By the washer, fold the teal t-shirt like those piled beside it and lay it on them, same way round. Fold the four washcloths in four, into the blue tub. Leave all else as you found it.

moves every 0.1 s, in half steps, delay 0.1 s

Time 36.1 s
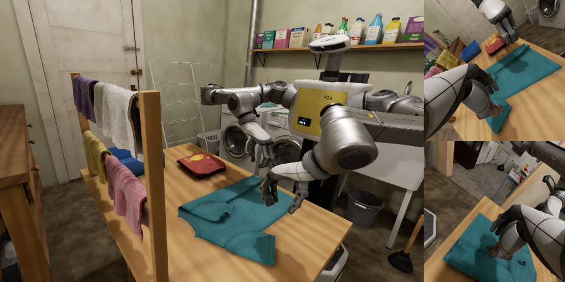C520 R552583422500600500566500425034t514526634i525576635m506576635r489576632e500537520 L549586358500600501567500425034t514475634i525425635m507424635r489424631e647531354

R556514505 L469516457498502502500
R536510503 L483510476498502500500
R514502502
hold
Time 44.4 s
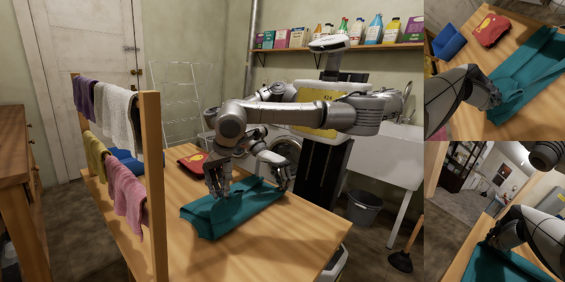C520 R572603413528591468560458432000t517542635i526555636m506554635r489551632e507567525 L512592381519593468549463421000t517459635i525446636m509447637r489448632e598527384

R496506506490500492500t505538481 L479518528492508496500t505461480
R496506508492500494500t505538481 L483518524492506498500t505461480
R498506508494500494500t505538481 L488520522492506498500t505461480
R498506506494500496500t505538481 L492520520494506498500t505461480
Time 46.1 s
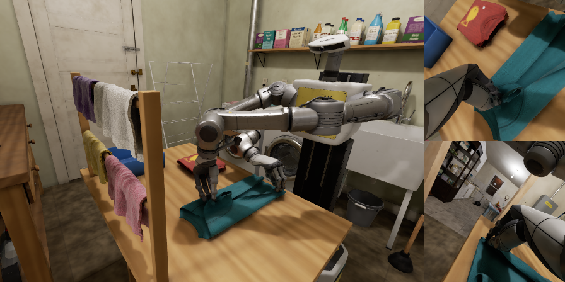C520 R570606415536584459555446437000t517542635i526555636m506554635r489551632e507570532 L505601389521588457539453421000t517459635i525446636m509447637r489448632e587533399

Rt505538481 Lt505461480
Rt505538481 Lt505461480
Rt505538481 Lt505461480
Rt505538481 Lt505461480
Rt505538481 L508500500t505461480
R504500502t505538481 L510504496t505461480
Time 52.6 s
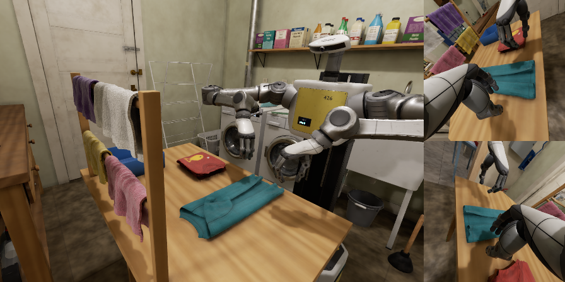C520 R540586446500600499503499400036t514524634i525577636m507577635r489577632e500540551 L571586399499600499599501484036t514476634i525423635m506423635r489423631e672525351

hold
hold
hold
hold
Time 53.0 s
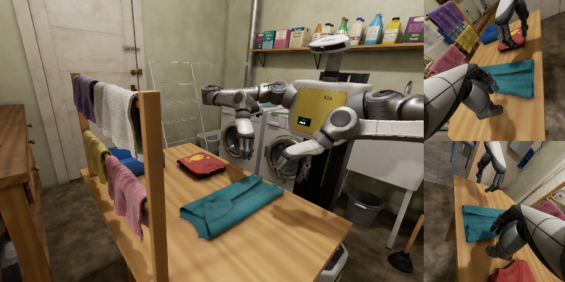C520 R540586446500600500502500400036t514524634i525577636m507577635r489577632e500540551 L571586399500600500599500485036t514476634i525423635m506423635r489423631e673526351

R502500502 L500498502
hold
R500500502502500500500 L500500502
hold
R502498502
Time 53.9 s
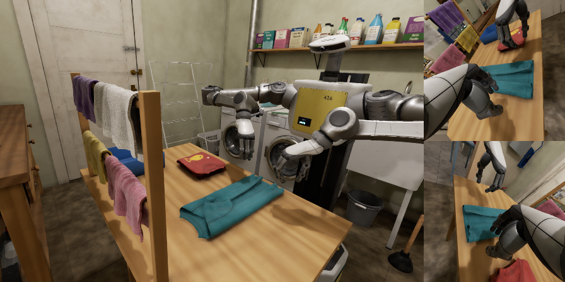C520 R541587446499600500499500400038t514524634i525578636m507579636r489579632e500542550 L571587402499600500599501488039t514477634i525422635m506421635r489422631e671528351

R520516490496510502500t500499500e511576476 L499518530500488504500
R524514487494508502500e543680463 L501516530500490502500
R520518492496512500500e595762446 L501520532500488502500
R514528498496520500500e627748441 L499526540500482504500e460522503
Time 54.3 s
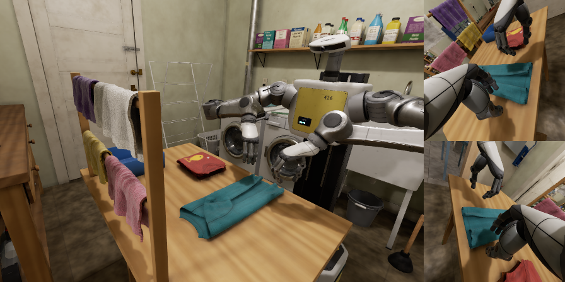C520 R545591443499600497492496400039t514523634i525579636m507578635r489579632e510575542 L571592408497600500600503497040t514477634i525421635m506421635r489421631e667536351

R516536498496524502500e611666452 L499530544500478506500e438464503
R520536494496526502500e573590472 L501534540500476508500e422422506
R518534494496524502500 L501534530500478506500e430442510
R514534496496520504500 L500534522500482504500e450500507
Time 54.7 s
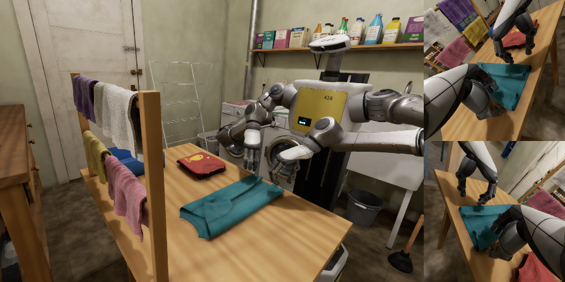C520 R548598442499600494475494403039t514523634i525579636m507578635r489579632e525598536 L570598415493600499599507511040t514477634i525421635m506421635r489421631e656529352

R510536496496514504500 L498534512500486502500e468534505
R506534496e516514506 L498532506e484536504
R504530498e514514514 L498530504e492528502
R504526500 L500526504e496524502
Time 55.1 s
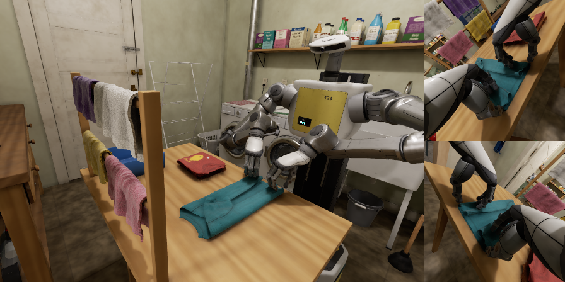C520 R550606440496600492468491406039t514523634i525579636m507578635r489579632e532605538 L569606417492600498598509519040t514477634i525421635m506421635r489421631e648533354

R504522500 L500522504e496518502
R502518500 L500520502
R500514502 L502514502
L502506502
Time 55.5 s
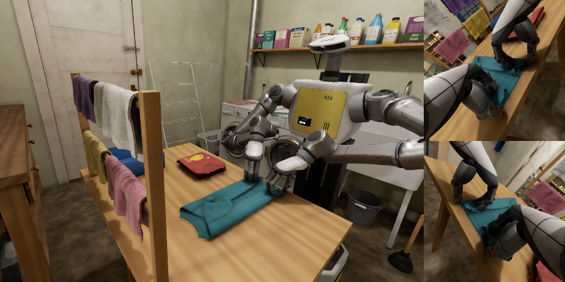C520 R550610440496600492468491406039t514523634i525579636m507578635r489579632e534606540 L569610418492600498598509519040t514477634i525421635m506421635r489421631e648536354

hold
R500504500
hold
R500504500t500502500i500496499m500497500r500496500 Lt500497500i500503500m500502500r500502500
R498504496t501504500i500494499m500495500r500494500 L496504500t501495500i500505500m500504500r500504500
R498504494 L494504500i500505500m500504500r500504500
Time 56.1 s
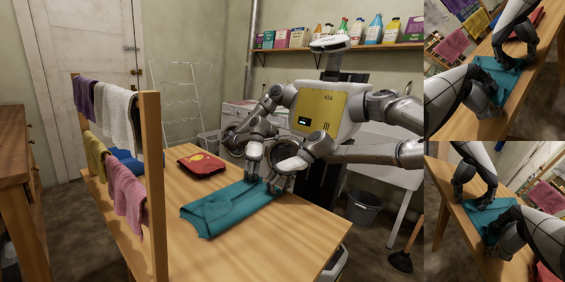C520 R550610440497600492468491406038t514523634i525577635m507577635r489577632e534606540 L569610418492600498598508519038t514477634i525422635m506422635r489422631e648536354

R496504492i500496500m500495500r500494500 L492504498i500505500m500504500r500504500
R496504492t501505500i500497500m500495500r500494500 L492504498t501495500i500505500m500504500r500504500
R498504492i500497500m500495500r500494500 L492504498i500505500m500504500r500504500
R498504494t501505500i500497500m500495500r500494500 L492504498t501495500i500506500m500504501r500504500
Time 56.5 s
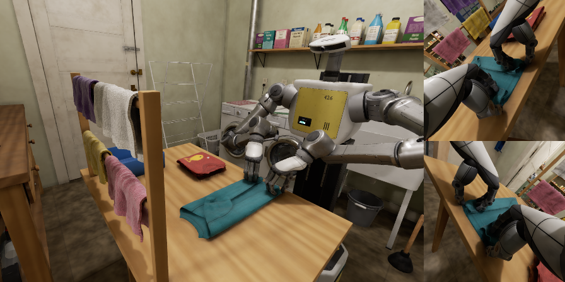C520 R549610439497600492468492406030t514524634i525571635m507571635r489570632e533606538 L568610418492600498598508519030t514474634i525428636m506427635r489427631e647536354

R496504494t501506500i500497501m500495500r500494500 L492504496t501494500i500506500m500504501r500504500
R496504492i500497501m500495500r500494500 L492504496i500506500m500504500r500504500
R496504492t501507500i500496500m500495500r500494500 L492504498t501494500i500506500m500505500r500504500
R496504492t501507500i500494500m500495500r500494500 L492504498t501494500i500506500m500505500r500504500
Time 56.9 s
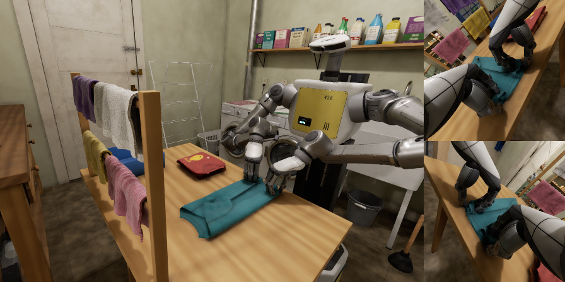C520 R549610438497600492468492406023t515527635i524567636m507565635r489563632e533606537 L566610417492600498598508519021t515471635i525434636m506432635r489432631e646536355

R496504492t501507500i500495500m500495500r500494499 L492504498t501494500i500506500m500505501r500504500
R498504494t501508499i500495500m500495500r500494499 L494504498t501494500i500507500m500505500r500504500
Rt501508499i500495500m500495500r500494500 Lt501493500i500506500m500505500r500504500
Rt501508499i500495500m500495500r500495500 Lt501493500i499507499m500505500r500504500
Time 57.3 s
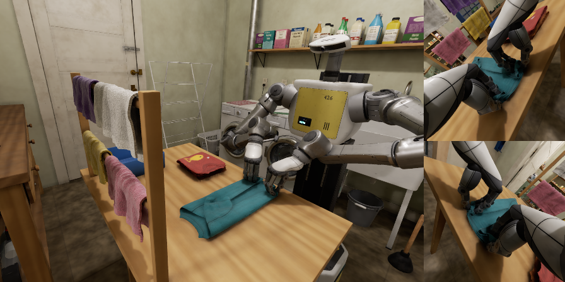C520 R548610436497600492468491406009t516534635i524560635m507558635r489555631e533605536 L564610417491600498598509519008t516466635i525443636m506439635r489437631e645536355

R500502500t501506500i500495500m500495500 Lt502491499m500506500r500504500
Rt501506500i500494500m500495500 Lt501495498m500506499r500504500
Rt500502500i500494499m499500500 Lt502489497i499505498m500503498r500505500
Rt502517495i498492497m499495498 Lt503475491i497513495m500507496r500507500
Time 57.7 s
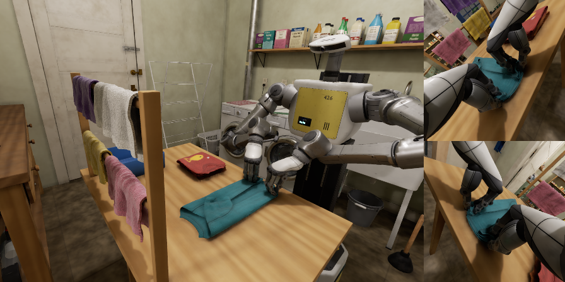C520 R548610436496600492468491406004t516535636i525556636m507555636r489552632e533605536 L564610417491600498598509519004t516464635i525445636m507442636r489442631e645536355

Rt504531488i496485493m499490495 Lt505462484i495519491m499510494
Rt506542480i495479490m499486493 Lt506459480i493522489m499512494
Rt505541480 Lt505459480
Rt505541481 Lt505460480
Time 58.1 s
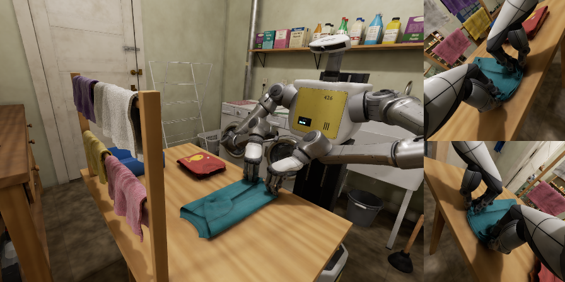C520 R548610436496600492468491406002t516537635i523554636m507555636r489552632e533605536 L564610417491600498598509519002t516462635i526445636m506443635r489448631e645536355

Rt505541481 Lt505460480
Rt505541481i496479490 Lt505460480
R502496502t506541480 L500496500t505460480
R500486500t506541480m498486493 L500486500t505460480
R498474498t506541480 L498474498t505460481
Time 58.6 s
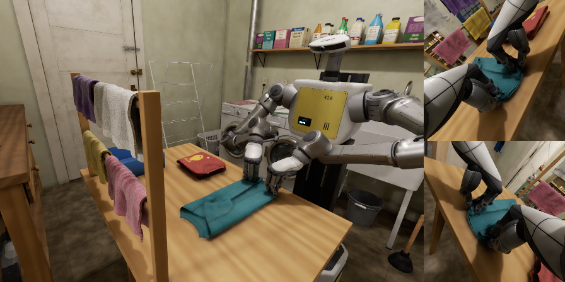C520 R548609436496600492468491406001t516537635i524554636m508555636r489552632e533605536 L564610417491600498598509519001t517461635i527445636m507442636r489448631e645536355

R496464496t506541480 L496466496t505461481
R492460494502500498500t506541480e488490486 L492460494t505461481e500458500
R488460492504500496500t506541480e477474471 L488458492502500498500t505461481
R484458488504500496500t506541480 L484458488504500494500t505461481
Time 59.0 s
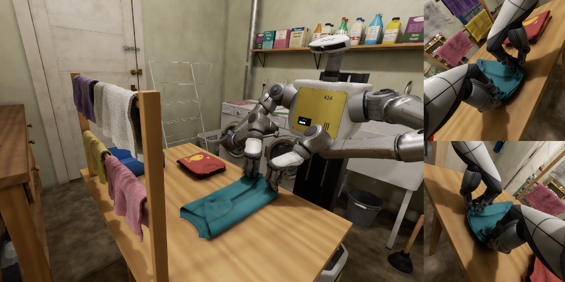C520 R547603435497600492468492406001t516537635i524554636m503554636r489551631e531603532 L563603415491600498598509519001t517461635i527445636m507442636r489449631e646530354

R482458486504500494500t506541480 L482460486506500494500t505461481
R480462484504500494500t506541480 L480460484504500496500t505461481
R480466484504500496500t506541480 L480464484504500496500t505461481
R480470486504500498500t506541480 L482470484504500496500t505461481
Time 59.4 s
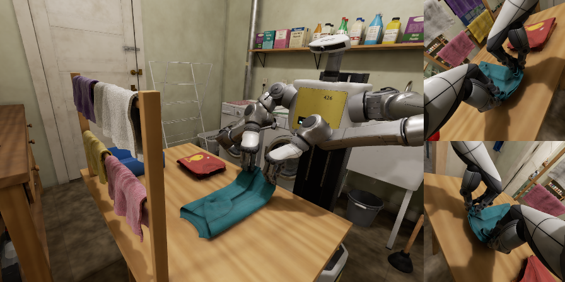C520 R542594431502600496468496405001t516537635i524554636m503554636r489551631e524595524 L559594412496600502598504520001t517461635i527445636m507442636r489449631e646518355

R482476488502500498500t506541480 L484476486502500496500t505461481
R488484492t506541480 L488484490t505461481
R496492498500500498500t506541480 Lt505461481
Rt506541480 Lt505461481
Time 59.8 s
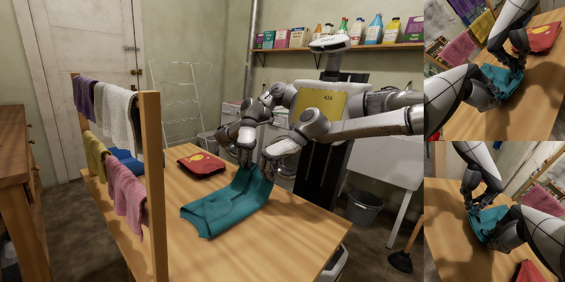C520 R539590429503600497468499405001t516537635i524554636m503554636r489551631e522592521 L556590409498600504598501520001t517461635i527445636m507442636r489449631e646514356

Rt506541480 Lt505461481
Rt506541480 Lt505461481
Rt506541480 Lt505461481
Rt506541480 Lt505461481
R498500500t506541480 Lt505461481
Rt506541480 Lt505461481
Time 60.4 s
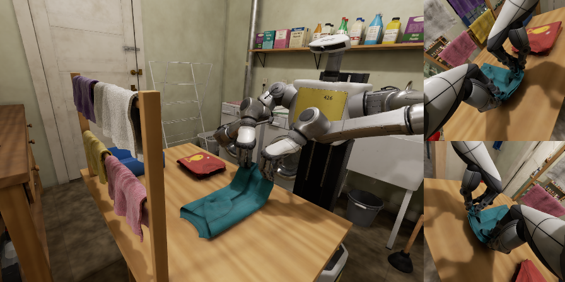C520 R539590428504600497468499405001t516537635i524554636m503554636r489551631e522592521 L556590409498600504598502520001t517461635i527445636m507442636r489449631e646514356

Rt506541480 Lt505461481
Rt506541480 Lt505461481
Rt506541480 Lt505461481
R500496500t506541480 L500496500t505461481
R490488494502500500500t506541480 L492488492502500498500t505461481
R482480488504500498500t506541480 L484478484t505461481e498470506
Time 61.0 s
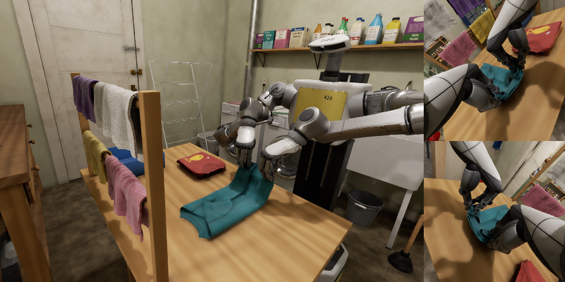C520 R538589428504600498468499405001t516537635i524554636m503554636r489551631e522591520 L555589408498600504598501520001t517461635i527445636m507442636r489449631e646513356

R476474483504500496500t506541480 L478472480504500496500t505461481
R472470481502500496500t506541480 L474470477504500496500t505461481
R468470477504500496500t506541480 L473472473504502496500t505461481
R465472475504502496500t506541480 L471472469504502494500t505461481
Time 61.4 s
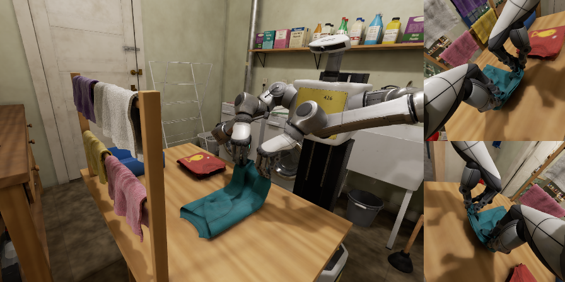C520 R532584423507600501468503405001t516537635i524554636m503554636r489551631e518585515 L549584403501600507598497520001t517461635i527445636m507442636r489449631e645506357

R463474471504502494500t506541480 L467474465504500494500t505461481
R459478469504500494500t506541480 L463478465504500494500t505461481
R457484467504500494500t506541480 L461484463504500494500t505461481
R455490465506500494500t506541480 L457488461504500494500t505461481
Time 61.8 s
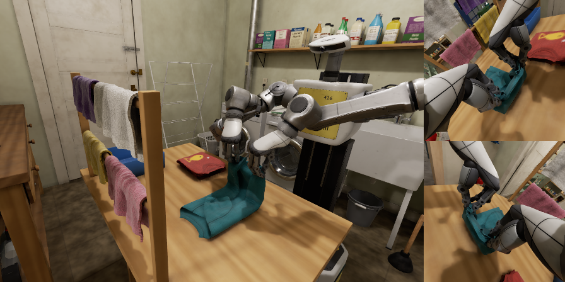C520 R524579418511599504468508406001t516537635i524554636m503554636r489551631e516580511 L542580397506599511598492519001t517461635i527445636m507442636r489449631e643501359

R453498461506500494500t505541480 L455498459506500494500t505461481e462492515
R449504459506500494500t505541480 L453502457506500494500t505461481
R447510459506500494500t505541480 L451508455506500492500t505461481
R447514457504500494500t505541480 L449514455506500492500t505461481
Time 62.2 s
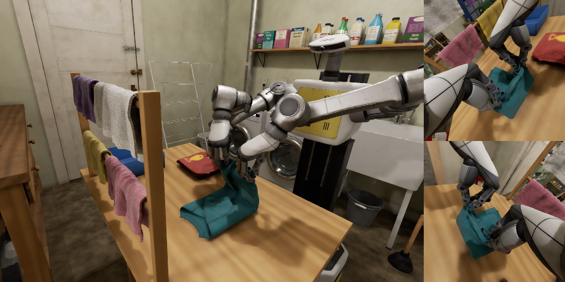C520 R514580409517598510469515406000t516538635i524554636m503555636r489551631e515573504 L532580388511598516597486518001t517461635i527445636m507442636r489449631e636499363

R449516457504500494500t505541480 L451518455504500492500t505461481
R451518459506502494500t505541480 L453518457504498494500t505461481
R455520463506502494500t505541480 L457520461504498494500t505461481
R459524467504500496500t505541480 L461522465504500494500t505461481
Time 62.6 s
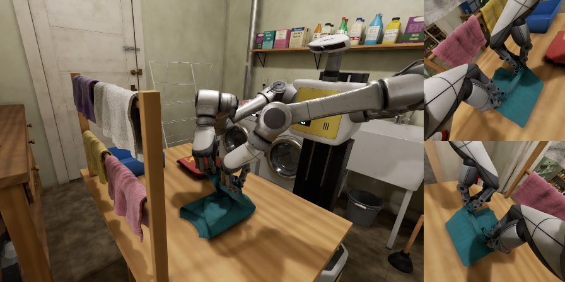C520 R503583400523596514469521407000t516538635i524554636m503555636r489551631e516567496 L521584379516596521596480518001t517461635i527445636m507443636r489449631e625505366

R463528471502500496500t505541480 L465528467502500494500t505461481
R465532473502500498500t505541480 L467530471502500496500t505461481
R469534475504500498500t505541480 L471532475502500496500t505461481e449546529
R472536479504500498500t505541480 L475534475502500496500t505461481e451544533
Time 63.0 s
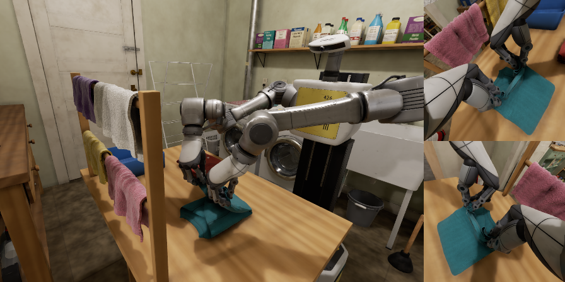C520 R495590393526595517471525408000t516538635i524554636m503555636r489551631e518561488 L513590372520595524595475517001t517461635i527445636m507443636r489449631e615515370

R476536481502500498500t505541480 L478534480502500498500t505461481
R478532486t505541480 L480532484502500498500t505461481
R482532488502500500500t505540480 L484530486t505461481
R484526492t505540480 L488524490500500498500t505461481
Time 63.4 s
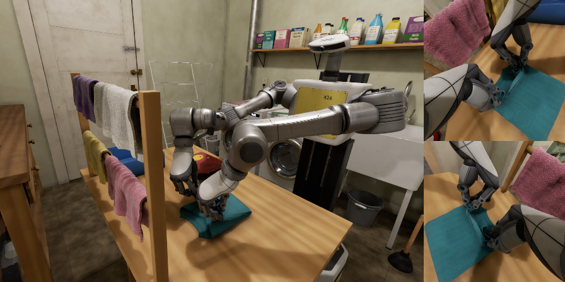C520 R489597389529594519471528408000t516538635i524554636m503554636r489551631e521557481 L508597368523594526595472517001t517461635i527445636m507443636r489449631e607523376

R494514496t505540480 L496514496t505461481
Rt505540480 Lt505461481
Rt505540480 Lt505461481
R502498504500500500500t505540480 Lt505461481
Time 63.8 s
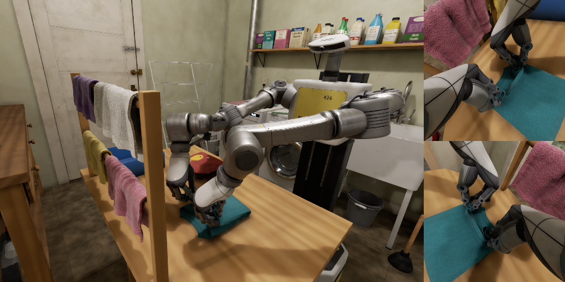C520 R488600388529594520471528409000t516538635i524554636m503554636r489551631e523555477 L506600367524594526594472517001t517461635i527445636m507443636r489449631e603528379

R502498504t505540480 Lt505461481
Rt505540480 Lt505461481
Rt505540480 Lt505461481
Rt505540480 Lt505461481
Rt505540480 Lt505461481
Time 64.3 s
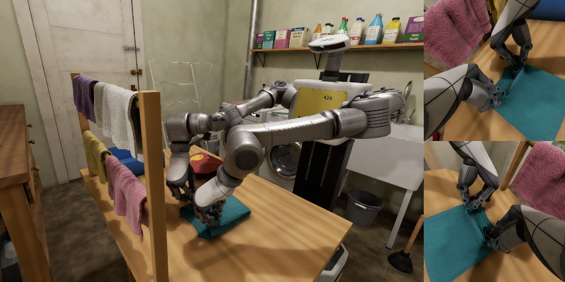C520 R488600388529594520471528409000t516538635i524554636m503554636r489551631e523555477 L506600367523594526594472517001t517461635i527445636m507443636r489449631e603528379

Rt505540480 Lt505461481
Rt505540480 Lt505461481
Rt505540480 Lt505461481
Rt505540480 Lt505461481
Rt505540480 Lt505461481
Rt505540480 Lt505461481
Rt505540480 Lt505461481
Rt505540480 Lt505461481
Rt505540480 Lt505461481
Rt505540480 Lt505461481
Rt505540480 Lt505461481
Rt505540480 Lt505461481
Rt505540480 Lt505461481
Rt505540480 Lt505461481
Rt505540480 Lt505461481
Rt505540480 Lt505461481
Rt505540480 Lt505461481
Rt505540480 Lt505461481
Rt505540480 Lt505461481
Rt505540480 Lt505461481
Rt505540480 Lt505461481
Rt505540480 Lt505461481
Rt505540480 Lt505461481
Rt505540480 Lt505461481
Rt505540480 Lt505461481
Rt505540480 Lt505461481
Rt505540480 Lt505461481
Rt505540480 Lt505461481
Rt505540480 Lt505461481
Rt505540480 Lt505461481
Rt505540480 Lt505461481
Rt505540480 Lt505461481
Rt505540480 Lt505461481
Rt505540480 Lt505461481
Rt505540480 Lt505461481
Rt505540480 Lt505461481
Rt505540480 Lt505461481
Rt505540480 Lt505461481
Rt505540480 Lt505461481
Rt505540480 Lt505461481
Rt505540480 Lt505461481
Rt505540480 Lt505461481
Rt505540480 Lt505461481
Rt505540480 Lt505461481
Rt505540480 Lt505461481
Rt505540480 Lt505461481
Rt505540480 Lt505461481
Rt505540480 Lt505461481
Rt505540480 Lt505461481
Rt505540480 Lt505461481
Rt505540480 Lt505461481
Rt505540480 Lt505461481
Rt505540480 Lt505461481
Rt505540480 Lt505461481
Rt505540480 Lt505461481
Rt505540480 Lt505461481
Rt505540480 Lt505461481
Rt505540480 Lt505461481
Rt505540480 Lt505461481
Rt505540480 Lt505461481
Rt505540480 Lt505461481
Rt505540480 Lt505461481
R504500504t505540480 L504500502t505461481
R502504504t505540480 L506504500t505461481
R502510504t505540480 L506508500t505461481
R502512504t505540480 L504512500t505461481
R502510504t505540480 L504510502t505461481
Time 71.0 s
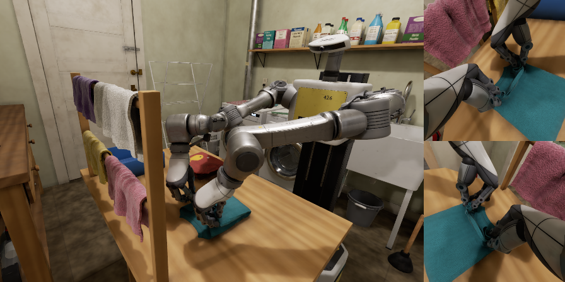C520 R488602388529594520471528409000t516538635i524554636m503554636r489551631e524555477 L507602366523594526594472517001t517461635i527445636m507443636r489449631e603529379

R502504504t505540480 L506504502t505461481
Rt505540480 Lt505461481
Rt505540480 Lt505461481
Rt505540480 L504498502t505461481i492523489
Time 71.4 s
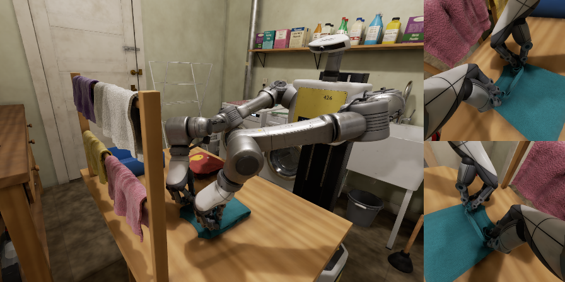C520 R487603388529594520471528409000t516538635i524554636m503554636r489551631e524556477 L507603366523594526594472517001t517461635i527445636m507443636r489449631e603529379

Rt505538482i496480490m503488493r500502500 Lt505462482i493521490m499510495r500499500
R502498504498500504500t502523490i499493496m503499497r500508501 L504496500496500504500t502479491i496507497m499500498r500490502
R502498504494502508500t499497498i501516501m502519501r500526503 L504496500494498506500t498504498i499488500m500485500r500475502
R502498504494502508500t497481500i501527501m499523501r500527501 L504496500492498508500t497520500i501477499m500478501r500473500
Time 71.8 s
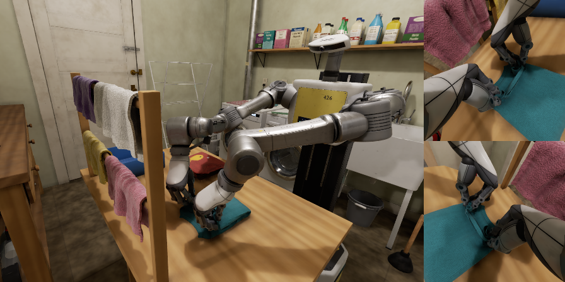C520 R487603388527594519470527408001t517540634i525556636m507558636r489556632e524556478 L507603366522594525595474517001t517458634i525441637m506440635r489443632e603529378

R500498504494502508500t496476501i500522500m499519499r500518499 L502498500492498508500t496525500i499477498m500482499r500483499
R498498502494502508500t497482500i499516498m500512498r500508498 L500498498494498506500m500488500r500491499
R498498500494502508500t499494500i499505499r500505499 L500498498494498506500t499506500i499494500
R498498498494502508500m500503500 L498498498492498508500m500498500
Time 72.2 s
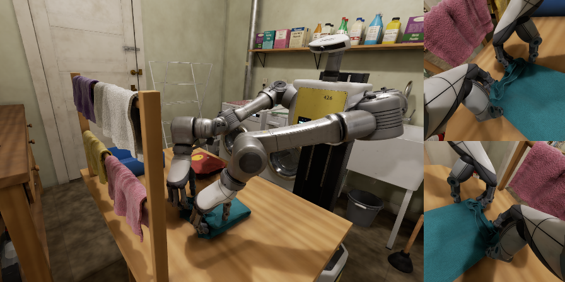C520 R486603388521597513467520408047t513519634i525582635m506581635r489580632e522562483 L506603365516597520596480520047t513482634i524417635m507418635r489419632e607527375

R498498498494500508500t500501500r500502500 L498498498492498508500i500501500
R496498498494500508500i500499500 L498498498494498506500e496500504
R494496494494502508500 L496496496492498506500
R492498494496504508500 L492496494492498506500
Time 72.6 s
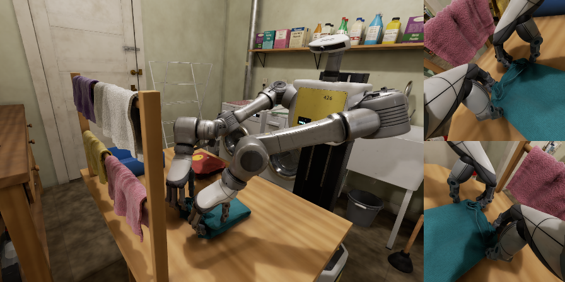C520 R485603386516598510466515407046t514520634i524582636m506582635r489582631e521564484 L505603364512598515596485523046t513481634i525418635m507418635r489418632e608525374

R490498490498502508500 L488496492492498506500
R488498488498502510500 L486498490492498504500
R486496486498504510500 L484498490490498504500
R488496486496504510500 L486498490490496504500
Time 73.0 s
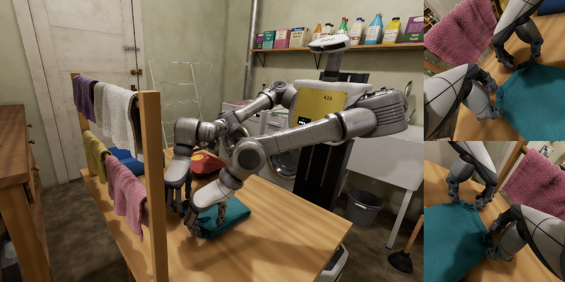C520 R481603383509599507462510408046t514520634i524582636m506582635r489582631e522563482 L501603361508599509596490525046t513480634i525418635m507418635r489418632e606525376

R490498488496502510500 L488496490490496504500
R494498492498502510500 L492498494490498504500
R496496496498502508500 L496498498492498504500
R498492500502502504500 L500492500496498500500
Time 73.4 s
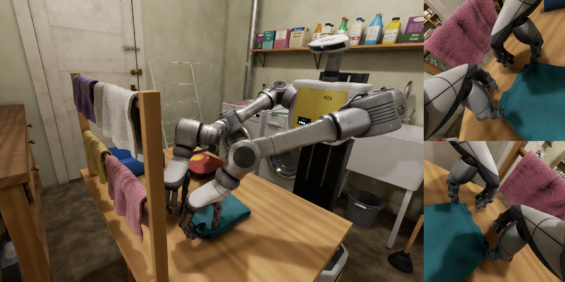C520 R479603381503600505460506408046t514520634i524582636m506582635r489582632e523563481 L498603358505600502596494528046t513480634i525418635m507418635r489418632e605525377

R500488502506500500500 L502486500500500494500
R504480504506500498500 L504478502502500492500
R506472504506500498500 L506472504502500492500e482494518
R506468508508500496500 L508466506502500492500e486486518
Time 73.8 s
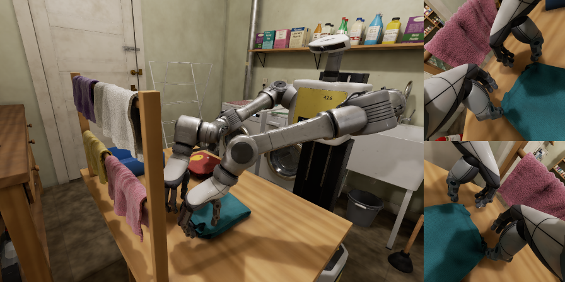C520 R479600381504600509460510409046t514520634i524582636m506582635r489582632e524560479 L498600358510599503595490528046t513480634i525418635m507418635r489418632e603525379

R506468508506500496500 L510470508
R506480506504500498500 L508482506500500496500
hold
hold
